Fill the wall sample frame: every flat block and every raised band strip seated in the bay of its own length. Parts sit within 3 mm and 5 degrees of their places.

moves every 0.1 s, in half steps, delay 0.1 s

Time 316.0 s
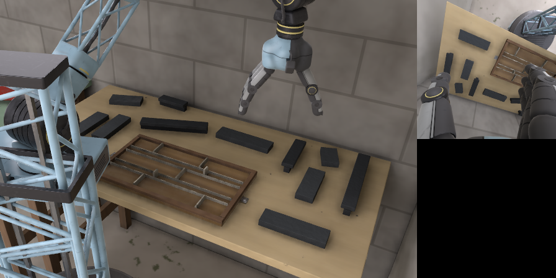C533 R546622483499600500401499513152t500408676i530590678m500590678r470590678e455553553

hold
B499500503
B495500512
B490500526
R499500502 B485499539
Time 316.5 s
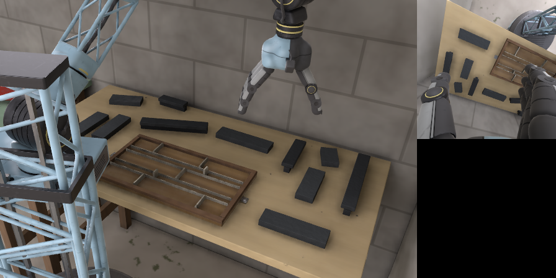C533 R546622486499600500401499510152t500408676i530590678m500590678r470590678e452553553

B481499551
B477499560
R498498499 B474498567
R499498501 B472498573
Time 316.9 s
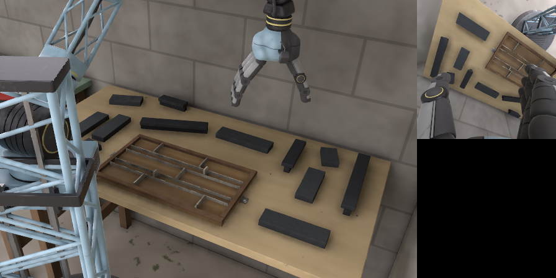C533 R540622501499600499400499494152t500408676i530590678m500590678r470590678e437553553

B471498576
B471498576
B471498575
B473498571
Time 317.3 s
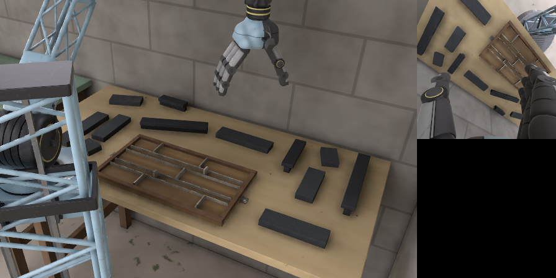C533 R529622520500600499404499473152t500408676i530590678m500590678r470590678e417553548

B475498564
B479499556
R502500499 B482499545
R501500497 B487499534
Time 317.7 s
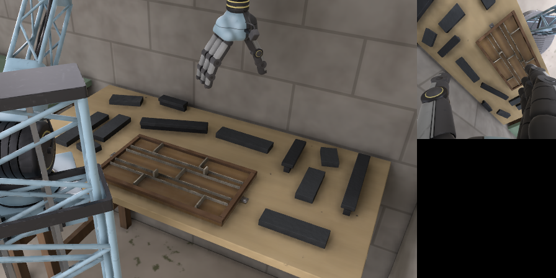C533 R518622531500600499409499458152t500408676i530590678m500590678r470590678e403553541

B492499521
R501500497 B497500507
B495500492
B489500476
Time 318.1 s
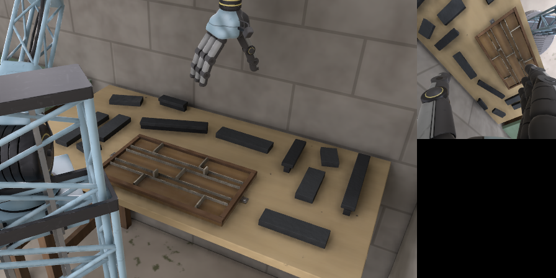C533 R516622532500600499411499455152t500408676i530590678m500590678r470590678e401553539

R503500497 B482500460
R504500494 B476501447
B471501436
B468502429
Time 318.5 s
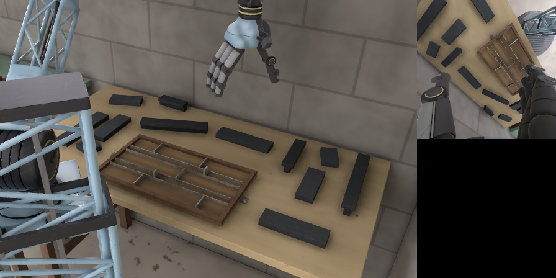C533 R532623508500600499406499467152t500408676i530590678m500590678r470590678e419553529

R501498497 B466502426
B466502426
B468502431
B472502437
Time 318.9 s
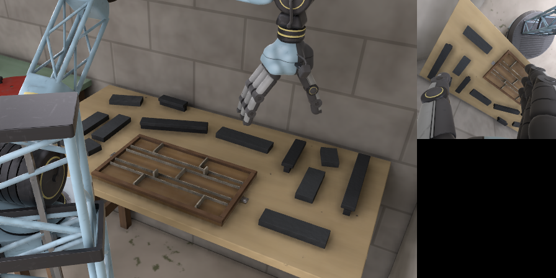C533 R549622467499600499401499486152t500408676i530590678m500590678r470590678e443553511

B477501448
B483501463
R497500503 B490500479
R497500506
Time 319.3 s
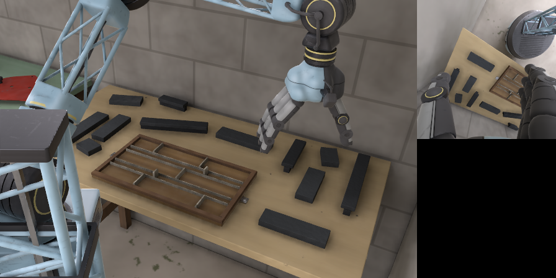C533 R555622443499600500400499498152t500408676i530590678m500590678r470590678e455552499

hold
hold
hold
R501516501500496500500t500501500i500499500m500499500r500499500 B500500500
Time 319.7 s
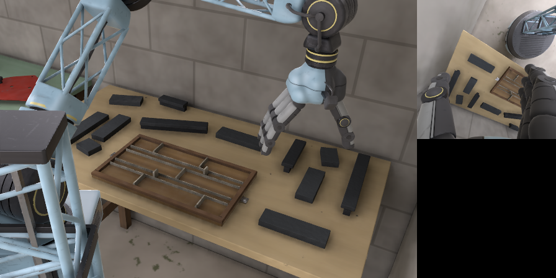C533 R555622444499600500400499498152t500408676i530590678m500590678r470590678e454553500

R500538506500492500500t500504500i500495500m500495500r500495500
R503564508500486500500t500508500i500492500m500492500r500492500
R505582513500480500500t500510500i500491500m500491500r500491500
R505596513500476500500t500510499i500490499m500490499r500490499
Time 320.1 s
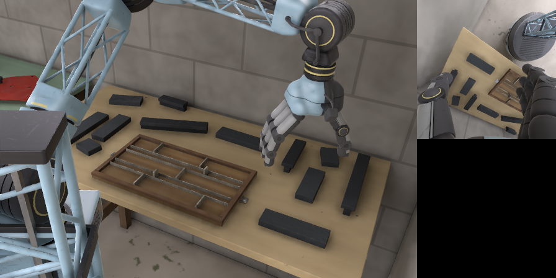C533 R556634445499600500401499489143t500416677i530582679m500582679r470582679e455554501

R506604514500472500500t500509499i500490499m500490499r500490499e518526516
R506606514500470500500t500507500i500490500m500490500r500490500
R508608518500470500500t500506500i500490500m500490500r500490500
R507606520499468499500t500507500i500489500m500489500r500489500
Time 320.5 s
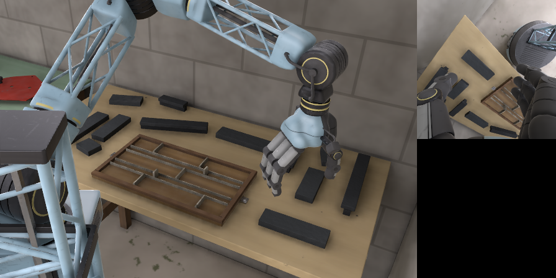C533 R557655448498600500405498469120t500425676i530569678m500569678r470569678e460559503

R507604520499466499500t500507500i500489500m500489500r500489500
R507596520500464500500t500508499i500489500m500489500r500489500e524526509
R508586521500462500500t500508499i500489500m500489500r500489500e523526507
R508570521500462500500t500509500i500495500m500495500r500495500e519520503
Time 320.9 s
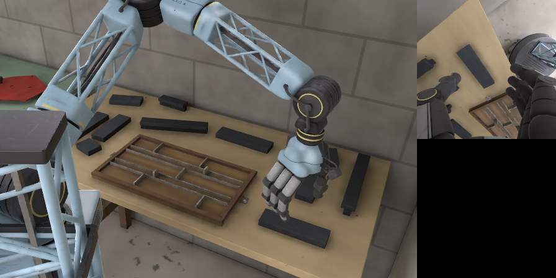C533 R559675452498600499416498446098t500434676i530555678m500555678r470555678e465565505

R508556521499462499500t500510500i500495500m500495500r500495500e513512501
R508536518499464499500t500510500i500496500m500496500e508504500
R507522520500464500500t500501500i500499500m500499500r500499500e506498497
R508510521500462500500t500504500i500496500m500496500r500496500e503494494
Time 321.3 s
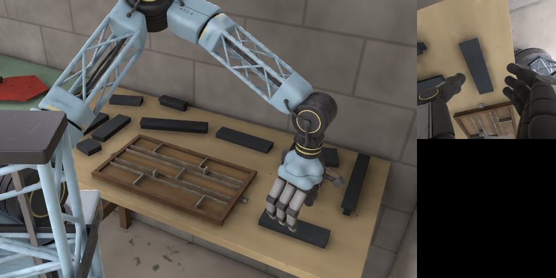C533 R560684456498600498433497426084t500443676i530551678m500551678r470551678e468566505

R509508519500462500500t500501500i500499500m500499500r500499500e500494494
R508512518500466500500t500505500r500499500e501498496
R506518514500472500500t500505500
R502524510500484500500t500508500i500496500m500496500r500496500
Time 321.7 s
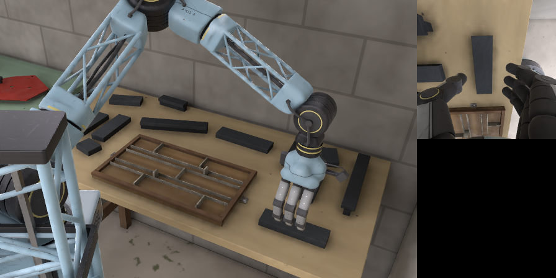C533 R562687460498600497453497412080t500446676i530549678m500549678r470549678e468566504

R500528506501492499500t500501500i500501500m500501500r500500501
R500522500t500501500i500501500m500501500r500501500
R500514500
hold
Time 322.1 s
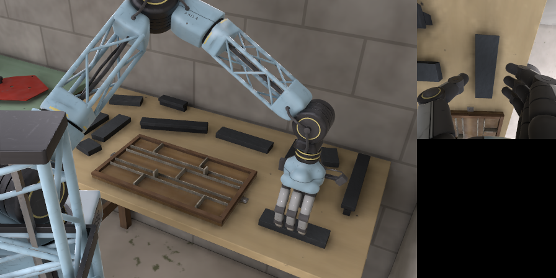C533 R562691460499600498456497410077t500449676i530549678m500549678r470549678e470567504

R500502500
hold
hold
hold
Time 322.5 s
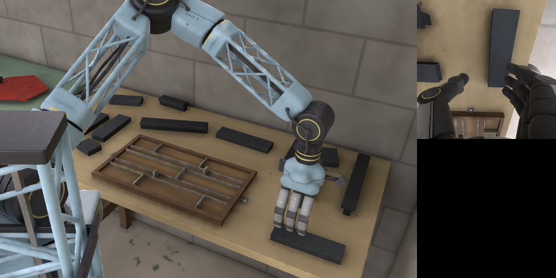C533 R562692460499600498456498410077t500449676i530549678m500549678r470550678e470567504

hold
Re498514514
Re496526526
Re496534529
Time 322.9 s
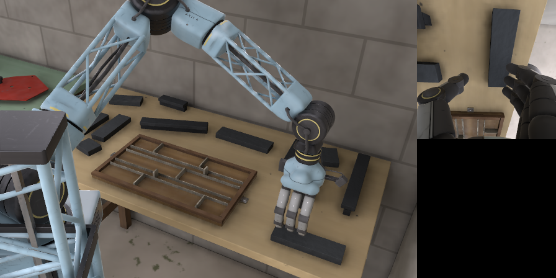C533 R562692460499600498456498410077t500449676i530549678m500549678r470550678e470570506

Re496532526
R500496497e498526520
R505488488
R513482477
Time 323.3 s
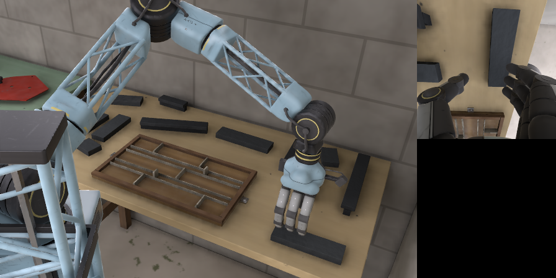C533 R562691460499600498456497410077t500449676i530549678m500549678r470550678e469575510

R524484459499498501500e526514492
R525494455e533542505
R517510469e526550516
R506516487e515538513
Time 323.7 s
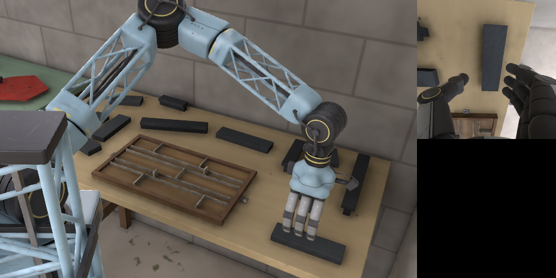C533 R567689452498600497457497410077t500449676i530549678m500549678r470550678e474580510

R501514496e506520508
R500508497
R500504500
hold
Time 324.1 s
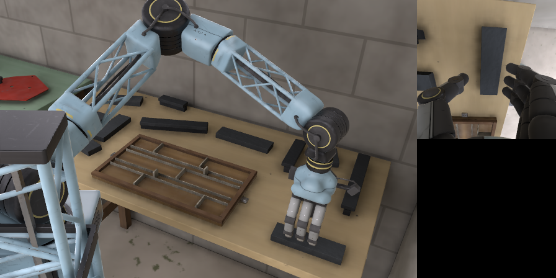C533 R567691452498600497457497410077t500449676i530549678m500549678r470550678e475583511

hold
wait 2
R499500499e499510507
Re498524514
Re498534520
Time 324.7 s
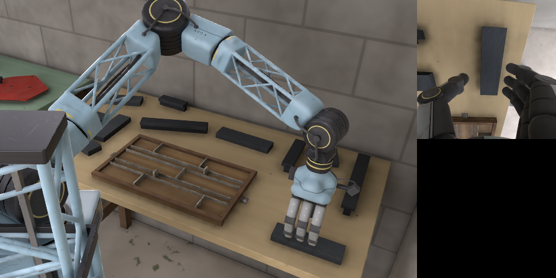C533 R567691452498600497457497410077t500449676i530549678m500549678r470550678e475585512

Re498534520
Ri500499500m500499500r500499500e501538520
R507508490t500504500i500496500m500496500r500496500e509548517
R512520478t500505500i500495500m500495500r500495500e522560512
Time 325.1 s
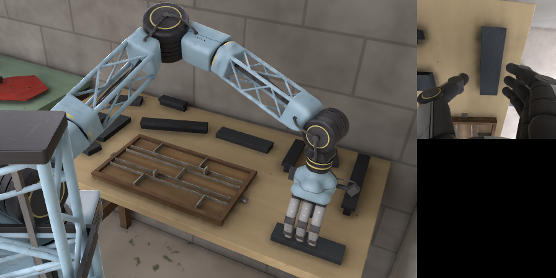C533 R567691452498600497457497410077t500449676i530549678m500549678r470549678e476593516

R513530474t500505500i500495500m500495500r500495500e526568510
R509536484t500505500i500495500m500495500r500495500e519572515
R504534493501500499500t500505500i500495500m500495500r500495500e509556514
R500528497t500505500i500495500m500495500r500495500e503532508
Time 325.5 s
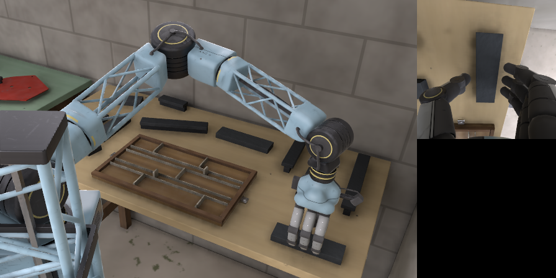C533 R569698448498600497457497410065t500454676i530543678m500543678r470543678e480607518

R500518497t500505500i500495500m500495500r500495500
R500510500t500505500i500495500m500495500r500495500
Rt500505500i500495500m500495500r500495500
Rt500505500i500499500m500495500r500495500
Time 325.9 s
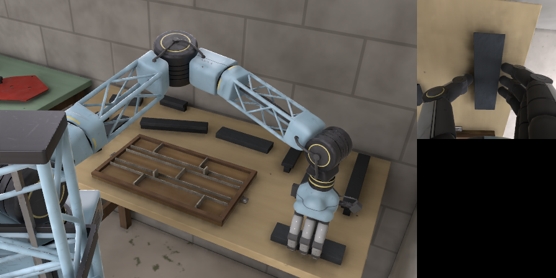C533 R569701447499600498457497410055t500459676i530538678m500538678r470538678e481608518

Rt500501500i500501500m500501500r500495500
Rt500506498i500497499m500497499r500497499
Rt500516496i500492498m500492498r500493498
Rt500524493i500487497m500487497r500489497
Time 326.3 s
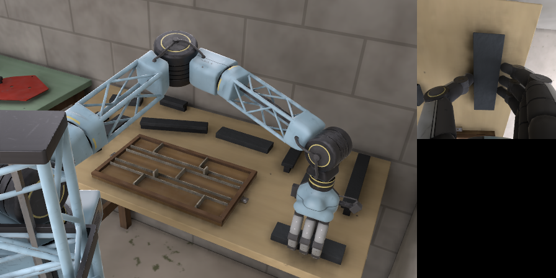C533 R569701448499600498457497410050t500462676i530536678m500536678r470535678e481608518

Rt500525492i500487497r500488497
Rm500487497r500487497
Rt500524493i500487498
R499498499
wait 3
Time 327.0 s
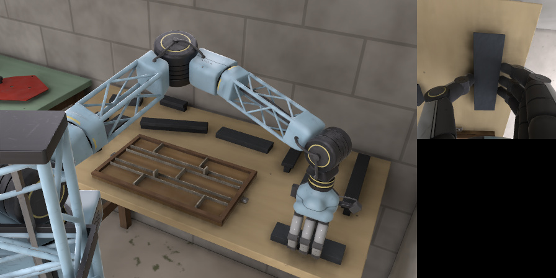C533 R569701448499600497457497410049t500463675i530536678m500535678r470535678e480608518

R500478500
R496458502
R485434511e475468507
R469428526e456466519
R444438549e428468535
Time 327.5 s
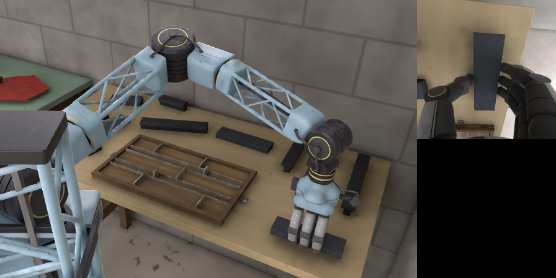C533 R567692449499600498457498410049t500463675i530536678m500535678r470535678e476603520

R422458565e409472544
R412480574499500501500e396484549
R410490575e392488548
R407498575e390494544
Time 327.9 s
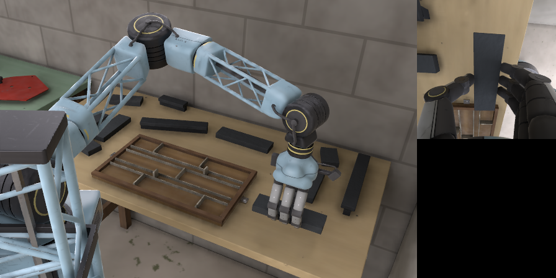C533 R552685462499600497457497410049t500463675i530536678m500535678r470535678e455598529

R407500575e390496538
R409500577e387498532
R409500577500502503500e385500528
R409500577e382500523
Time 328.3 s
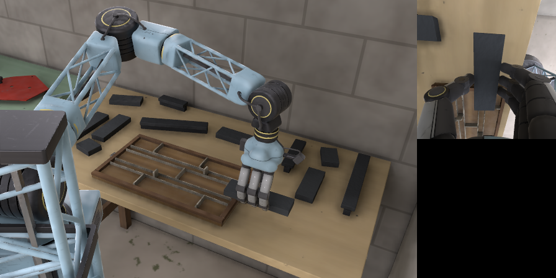C533 R534685477500600497457497410049t500463675i530536678m500535678r470535678e432598536

R407500575e382502517
R410500575e382504511
R412502574e384504506
R420506568e397506501
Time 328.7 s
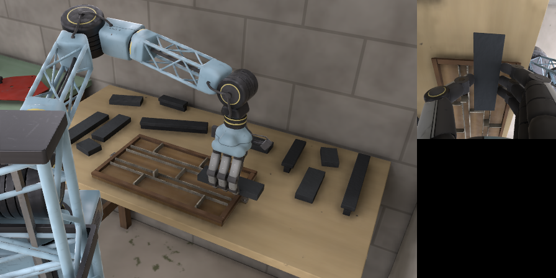C533 R515685492499600497456497410049t500463675i530536678m500535678r470535678e408599539

R432510557
R456518536
R478522518
R495518506
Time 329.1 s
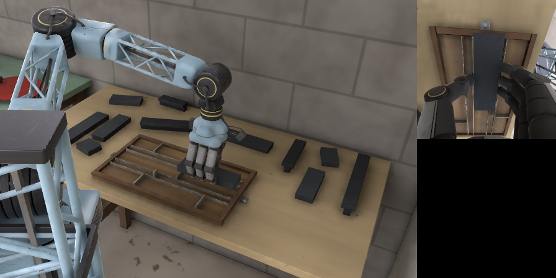C533 R503688502499600497456497410049t500463675i530536678m500535678r470535678e395601539

R499512501
R500504500500502500500
hold
R500498500500500500500
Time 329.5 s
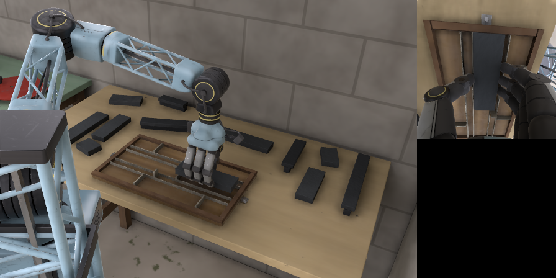C533 R503691503499600497455497411049t500463675i530536678m500535678r470535678e395602539

hold
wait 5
R504504504
R509510505e506514505
R509516505
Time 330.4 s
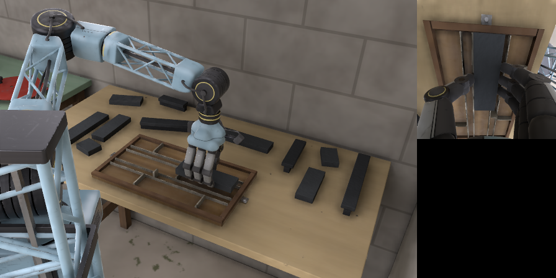C533 R503691503499600497455497411049t500463675i530536678m500535678r470535678e396603539

R503518503i500486496
R500518500
R500518500
R500514500
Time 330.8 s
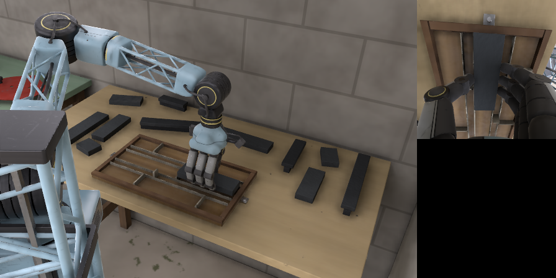C533 R504695504499600497455496411049t500463675i530535678m500535678r470535678e397605540

R500508500
hold
hold
hold
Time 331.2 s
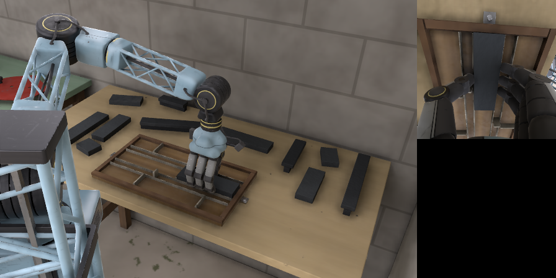C533 R504697504499600497455497411049t500463675i530535678m500535678r470535678e397605540

R500500500t500512498i500493499m500493499r500493499
Rt500499500i500499500m500499500r500499500
Ri500501500m500501500r500501500
hold
Rt500501500i500501500m500501500r500501500
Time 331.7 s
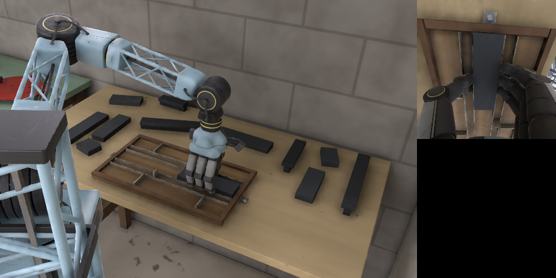C533 R504697504499600497455497411053t500460676i530537678m500537678r470536678e397605540

Rt500500499i500501500m500502500r500502500
Rt500496500i500505500m500505500r500505500
Rt500491500i500508500m500508500r500509500
Rt500488500i500511500m500511500r500511500
Rt500491500
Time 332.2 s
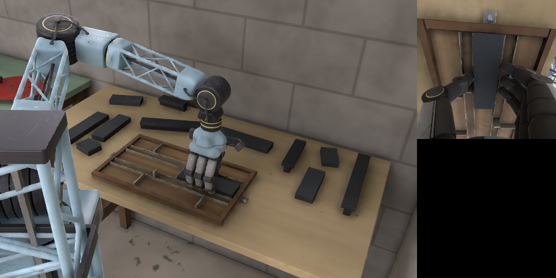C533 R504697504499600497455497411064t500455676i530543678m500543678r470543678e397605540

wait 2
Rt500496500
hold
R501500501t500495500
hold
Rt500494500
R500498503t500494501
R501488501t500493501
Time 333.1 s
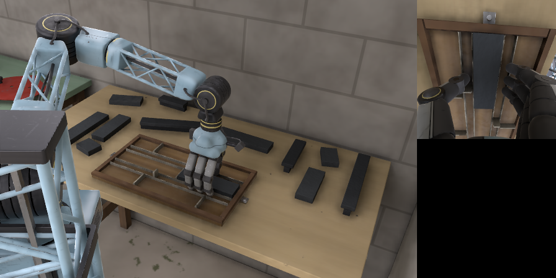C533 R504697503499600497455496411075t500451675i530549678m500549678r470549678e397605540

R501472501e494492497
R510456501500496500500t500495500
R523444502500488500500t500501500
R541446502500476500500t500503499
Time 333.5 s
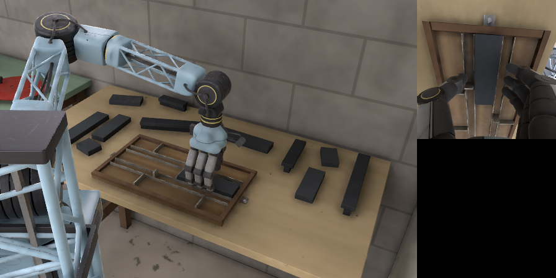C533 R505691504499600497457496410081t500445676i530549678m500549678r470549678e398601539

R558464501500468500500e549476496
R567484504500462500500t500502500e561488498
R570496504500462500500e564492498
R570498504501460499500e563488496
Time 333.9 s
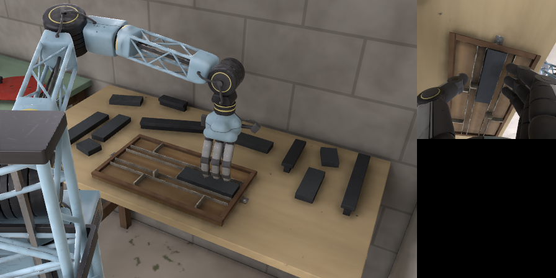C533 R517684505499600496479496402078t500448676i530549678m500549678r470549678e409597538

R570498504501460499500e563492496
R568498505501462499500e562492494
R567500504500462500500e561494493
R567498504501462499500e560494490
